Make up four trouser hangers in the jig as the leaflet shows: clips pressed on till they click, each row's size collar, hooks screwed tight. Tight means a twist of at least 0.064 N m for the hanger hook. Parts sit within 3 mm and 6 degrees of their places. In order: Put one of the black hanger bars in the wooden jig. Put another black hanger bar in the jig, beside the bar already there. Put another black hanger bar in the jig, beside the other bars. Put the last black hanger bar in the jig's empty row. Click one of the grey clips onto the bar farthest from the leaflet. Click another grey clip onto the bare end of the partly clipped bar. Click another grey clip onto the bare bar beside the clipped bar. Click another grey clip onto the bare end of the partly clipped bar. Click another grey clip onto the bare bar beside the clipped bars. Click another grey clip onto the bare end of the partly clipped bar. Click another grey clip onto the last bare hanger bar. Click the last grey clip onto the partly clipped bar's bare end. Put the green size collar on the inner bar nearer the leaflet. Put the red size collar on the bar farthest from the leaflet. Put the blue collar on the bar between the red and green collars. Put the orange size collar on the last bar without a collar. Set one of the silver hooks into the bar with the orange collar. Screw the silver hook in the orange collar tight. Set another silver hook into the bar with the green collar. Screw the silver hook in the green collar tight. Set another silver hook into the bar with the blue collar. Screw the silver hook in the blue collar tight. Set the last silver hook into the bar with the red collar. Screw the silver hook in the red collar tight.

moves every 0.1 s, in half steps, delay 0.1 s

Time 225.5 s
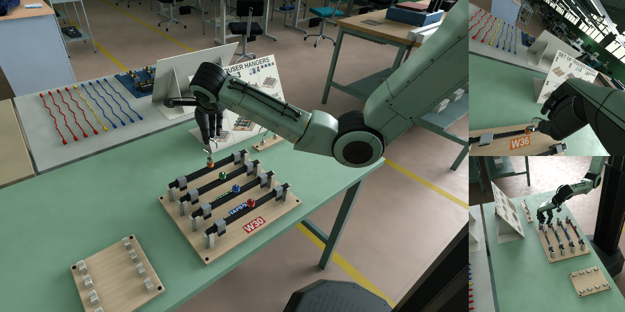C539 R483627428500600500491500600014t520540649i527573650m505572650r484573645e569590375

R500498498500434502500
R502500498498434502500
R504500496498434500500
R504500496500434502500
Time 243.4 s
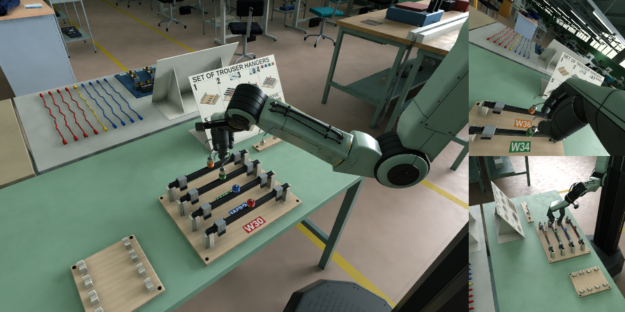C539 R494628414493600504474494596016t519539649i528576650m505574650r484574645e591598367

R498498498498440490500t500500499i500498500
R502500498500436492500t500499500
R504500498498434494500i500498500
R504500498498436494500
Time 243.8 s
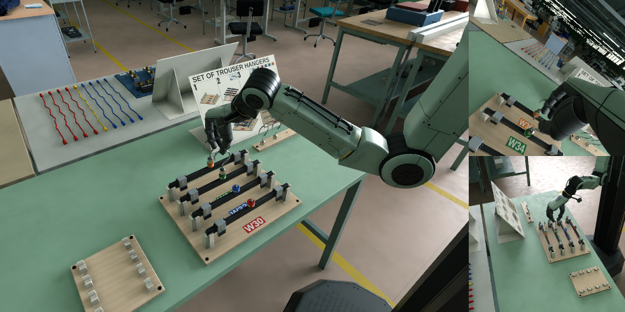C539 R494626413497600502437497578014t519540648i527574650m505573650r484573645e595598368

R502500498498436498500
R502502498500436500500
R504500500500436500500
R504500500500434502500
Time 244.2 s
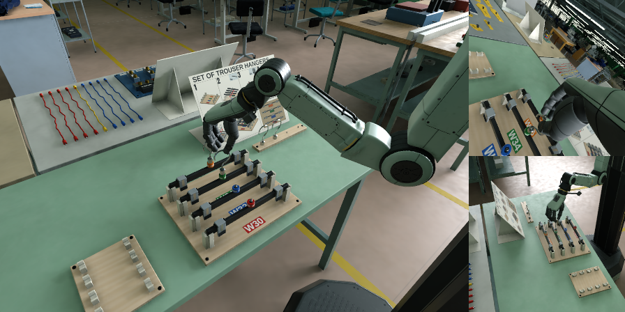C539 R494626412500600501407500538015t519539649i527573650m505573650r484573645e597598370

R506500500502434504500
R506502500504434506500
R506502500506434506500
R506502500506434506500
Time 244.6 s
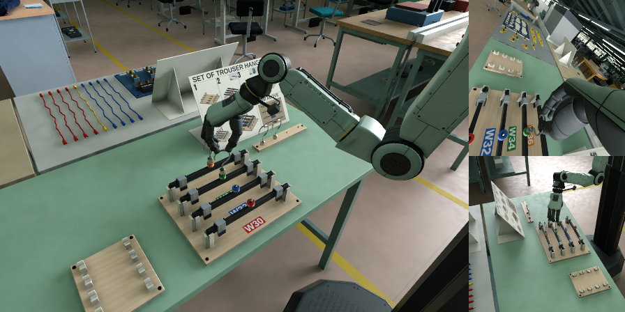C539 R495626412496600502401496487015t519539649i527573650m505573650r484573645e594598374

R504502502508436506500
R504502502508436504500
R506502502508434502500
R504502502510434500500
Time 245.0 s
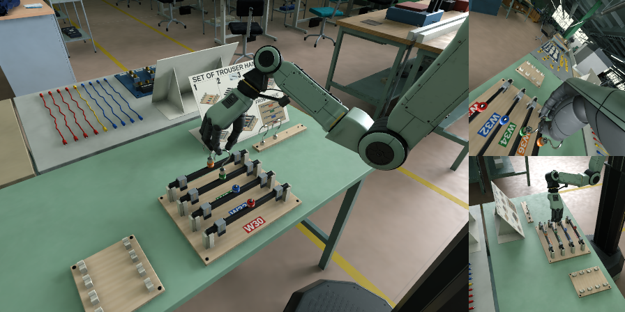C539 R496626413489599505420494441015t519539649i527573650m505573650r484573645e588596381

R504502504510434498500
R502502504510434496500
R502502502508444496500
R500502500504470496500
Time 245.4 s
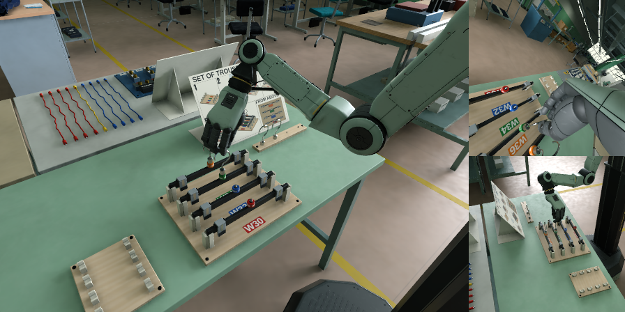C539 R497626414485599507459500409015t519539649i527573650m505573650r484573645e578591388

R500500500500492496500
hold
hold
R500510502
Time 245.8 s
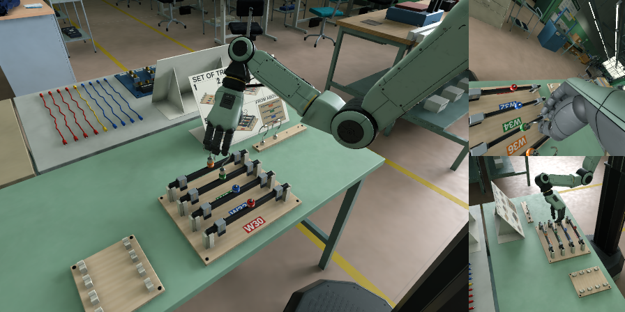C539 R497627414486599506472502404015t519539649i527573650m505573650r484573645e575589390

R500518502500506500500
R500516498496528502500
R500510496492554504500
R500504496492564502500t500501500
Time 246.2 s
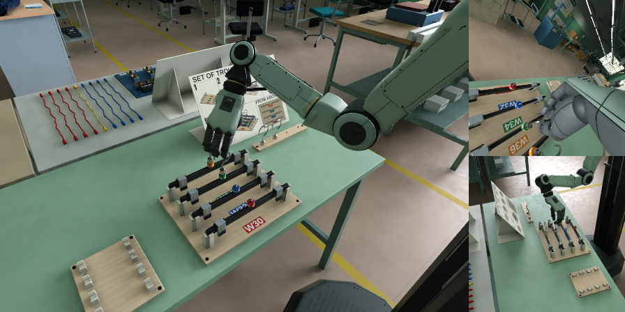C539 R497629414486599506463501407015t519539649i527573650m505573650r484573645e577591389

R498502496490566500500
R496500498490566500500
R494500498490566498500
R494500498490566496500
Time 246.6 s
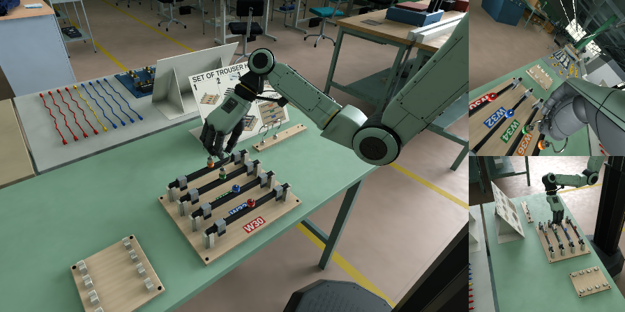C539 R496630413490599505423495437015t519539649i527573650m505573650r484573645e587595381

R494500498492568494500
R494498498494568494500
R494500500494566494500t501501499
R496500500496564496500t501502499
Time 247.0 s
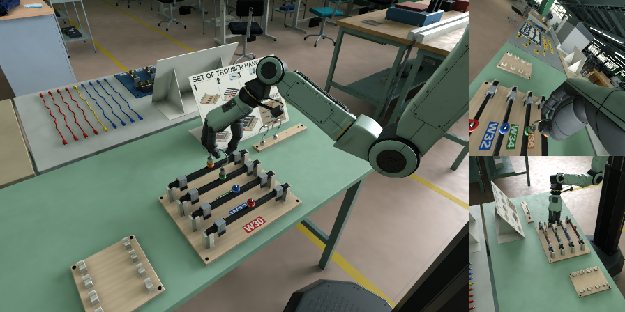C539 R495630413496600502401497483015t519539649i527573650m505573650r484573645e594598374

R496500500498564496500
R496500500500564498500
R496500502500564500500t500501500m500499500
R496498502500562500500
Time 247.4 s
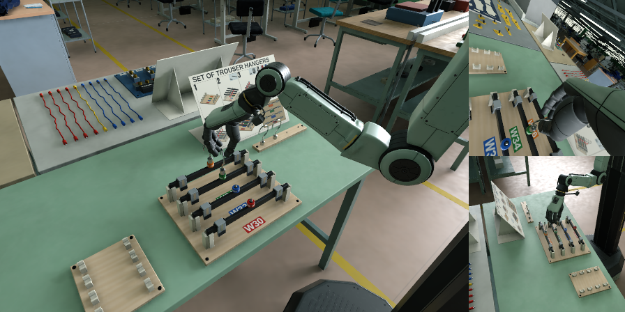C539 R495630413500600500405500533014t520540648i527573650m505573650r484573645e597599370

R496500500502562502500
R496500502504564504500
R500500502502564506500
R500498502502564508500
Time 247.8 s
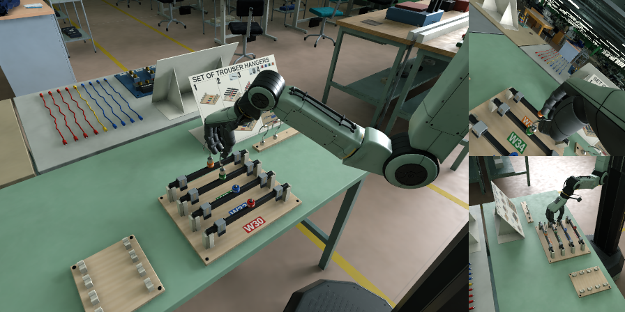C539 R494630413498600500432498573014t520540648i527573650m505573650r484573645e597599368

R498500502502564510500
R498500502500564510500
R500500502498566510500
R500500504498566510500m500499499
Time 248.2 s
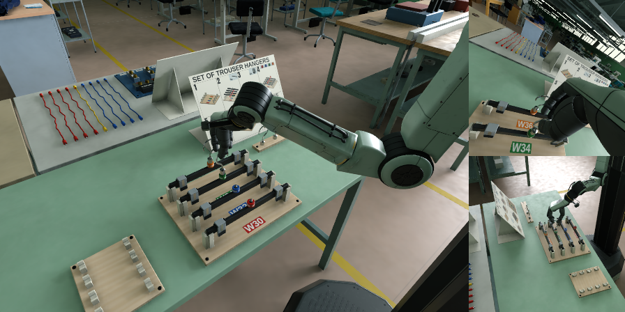C539 R494630414491600503476494597014t519540648i527573650m505573650r484573645e592598367

R502500504496566508500
R502500502492566506500t500500501
R500500502490564504500
R500498502496530500500
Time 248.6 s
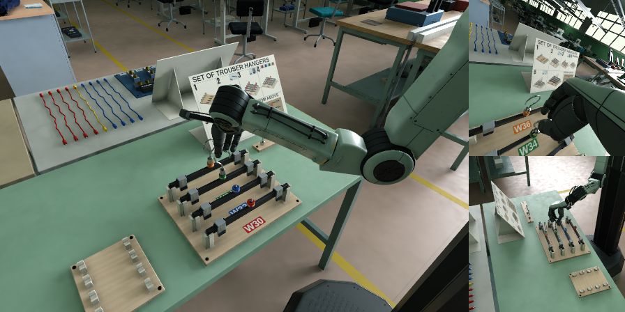C539 R494629415485599506527498596014t519540649i527573650m505572649r484573645e580595368

R498494500502476496500
R500490496506444494500t500500499
R502484496506434492500
R500484496504432490500m500501500
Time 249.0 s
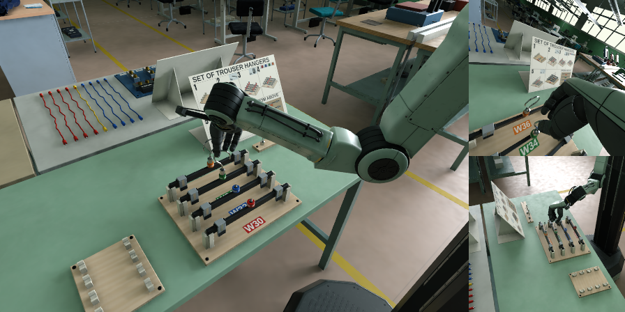C539 R493628415487599506520497598014t519540649i527573650m505572649r484573645e581595368

R498488498504434490500m500501501
R498494498502434490500
R500498496500434490500
R502500496500432490500
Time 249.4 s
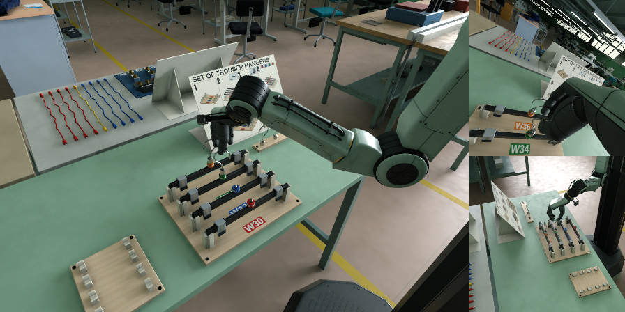C539 R493626414493600503469495595015t519539648i527573650m505573650r484573645e591598367

R502500498498432492500
R502500498498434494500
R500500498498436496500
R502500498498438498500
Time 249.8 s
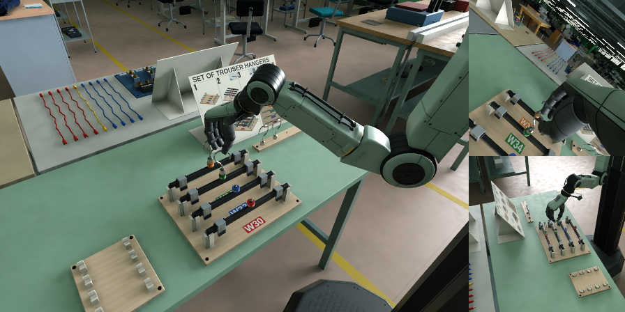C539 R494626413499600501426499567015t519539648i527573650m505573650r484573645e596598368

R504500498498438500500
R504500498500436502500
R504500500502434504500
R506500500502434504500
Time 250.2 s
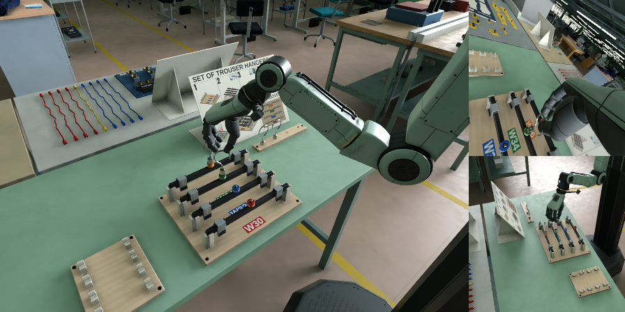C539 R495626413500600501403499524015t519539648i527573650m505573650r484573645e596598371

R506500500504434506500
R504500500506434506500
R506502500506434506500
R506502502508434506500
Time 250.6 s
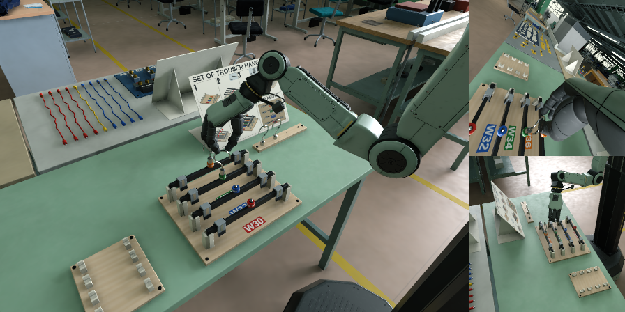C539 R496626413494600504404495473015t519539648i527573650m505573650r484573645e593597376

R506502502508434504500
R504502502510434502500
R502502504510434500500
R502506504510436498500
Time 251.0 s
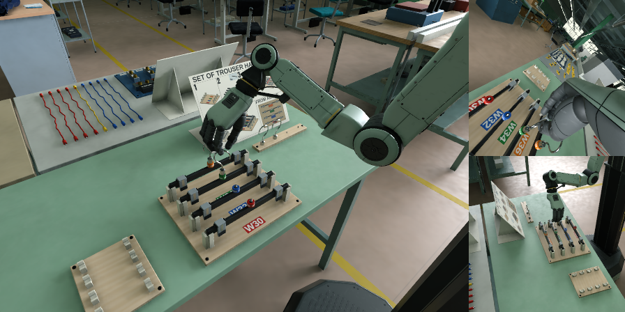C539 R496626413487599506429495429015t519539648i527573650m505573650r484573645e586595383

R502514504508436496500
R502516502506446494500
R502506500504474496500
R500500500500494498500
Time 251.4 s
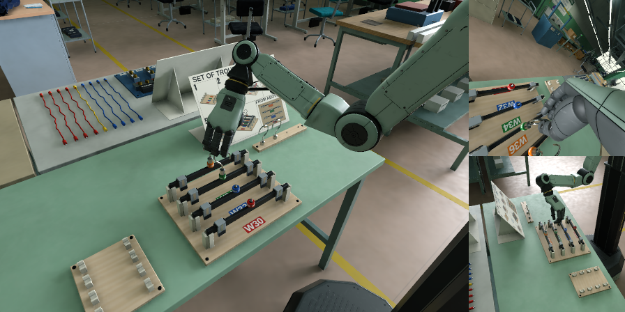C539 R497629414485599506469501405015t519539648i527573650m505573650r484573645e576590390

hold
hold
R500506498496528502500
R498510498492556502500
